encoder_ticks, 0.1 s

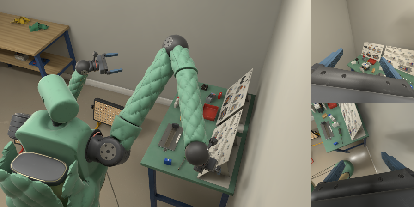R joints 131 16 60 138 -112 -92 32, 105 -660 521, 41 -15 -90, -22 -97 6, 110. L joints 41 16 -22 135 -134 69 -6, 660 -18 543, 60 -79 -7, -77 -56 -31, 110. Torso joints 796. Base. Camera -590 -697 1534, 68 25 -69, 32 -95 -3
3534,2227,2726,3619,779,1003,2407,110,2516,2233,1794,3582,518,2830,1979,110,796,0,0,2048

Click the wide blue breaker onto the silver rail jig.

3534,2228,2727,3618,780,1003,2408,110,2517,2232,1793,3582,517,2831,1979,110,796,28,45,1983
